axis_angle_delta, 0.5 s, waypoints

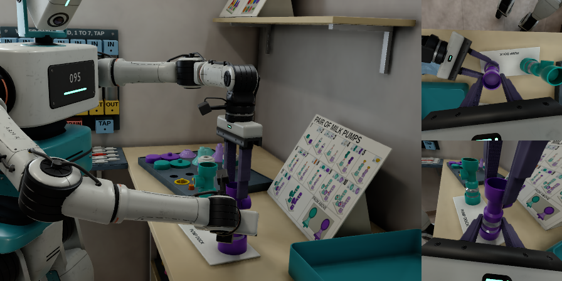R 542 20 63, -5 86 -50, 100 6 0, 53. L 542 24 160, 0 -1 -100, -65 76 -1, 50. Base. Camera 714 -959 529, -23 94 -25, 97 24 3

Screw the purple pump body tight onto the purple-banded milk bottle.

right position: 0.0 0.0 0.0; rotation: -0.25 -0.91 -0.32 0.1; gripper: 4.3
left position: 0.0 0.1 0.0; rotation: 0.03 0.02 -1.00 17.0; gripper: 4.0
base: 0.0 0.0 0.0
